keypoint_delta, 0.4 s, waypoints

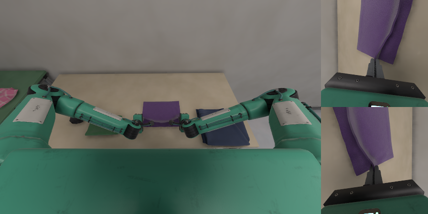R 139 685 340, -8 74 66, 0 -67 75, 3. L -128 675 330, 7 75 66, 1 66 -75, 2. Base. Head 0 57. Camera 1548, 0 84 54, 100 0 0

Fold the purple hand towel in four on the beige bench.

R501500501500497503500503496 L500500501500497503500503497 B500500500 E500500
